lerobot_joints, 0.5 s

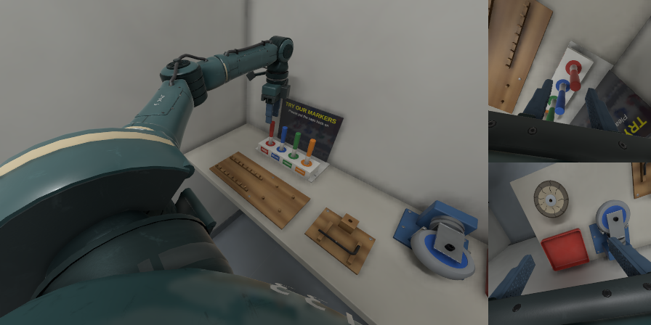R joints 116 37 -100 82 -70 99 -135, 508 -204 265, 0 0 -100, 0 100 0, 110. L joints 96 56 -89 59 90 -97 -66, 539 474 160, 0 0 -100, 94 35 0, 50. Torso joints 342. Base. Head 51 41. Camera 82 65 472, 47 59 -66, 78 -62 0
{"right_j1.pos": 115.9, "right_j2.pos": 36.8, "right_j3.pos": -99.9, "right_j4.pos": 82.0, "right_j5.pos": -70.4, "right_j6.pos": 98.7, "right_j7.pos": -135.1, "right_grip.pos": 100, "left_j1.pos": 96.0, "left_j2.pos": 55.5, "left_j3.pos": -89.0, "left_j4.pos": 59.0, "left_j5.pos": 90.0, "left_j6.pos": -96.9, "left_j7.pos": -65.8, "left_grip.pos": 45, "t1.pos": 342.1, "forward.pos": 0.0, "left.pos": 0.0, "turn_left.pos": 0.0, "pan.pos": 51.3, "tilt.pos": 41.4}

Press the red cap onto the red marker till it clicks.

{"right_j1.pos": 115.9, "right_j2.pos": 36.8, "right_j3.pos": -99.9, "right_j4.pos": 81.9, "right_j5.pos": -70.4, "right_j6.pos": 98.7, "right_j7.pos": -135.1, "right_grip.pos": 100, "left_j1.pos": 100.1, "left_j2.pos": 67.7, "left_j3.pos": -85.6, "left_j4.pos": 79.1, "left_j5.pos": 91.5, "left_j6.pos": -104.3, "left_j7.pos": -57.5, "left_grip.pos": 45, "t1.pos": 342.3, "forward.pos": -0.1, "left.pos": 0.1, "turn_left.pos": 0.0, "pan.pos": 51.3, "tilt.pos": 41.4}
